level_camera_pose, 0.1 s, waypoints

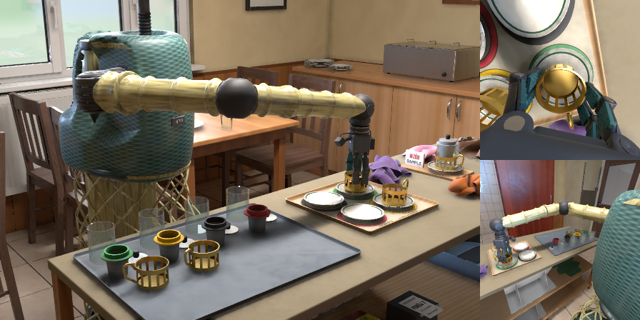R 382 607 1842, -1 100 -1, -6 1 100, 75. Base. Camera 669, 0 29 96, 100 1 0
R596652710499600499494501600075 B500500500

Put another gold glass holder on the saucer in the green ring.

R596653710499600499494501600070
